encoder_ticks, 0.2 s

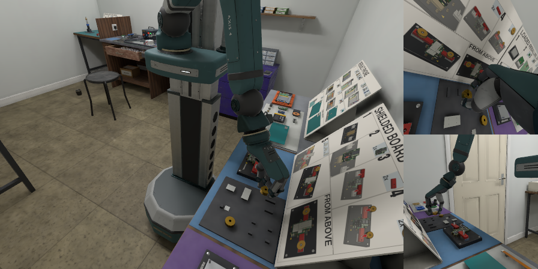R joints -56 51 109 -17 0, 360 477 72, 1 1 -100, 55 84 2, 10, tips 15 28 124, 15 63 125, 7 44 64. Torso joints 768. Base. Camera 742 462 483, -73 -35 -58, -46 89 4
1408,2624,3284,1853,2042,10,15,28,124,15,63,125,7,44,64,768,0,0,2048

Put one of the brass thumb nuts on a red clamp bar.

1387,2600,3347,1813,2041,0,16,39,121,17,52,122,7,44,63,768,0,0,2048
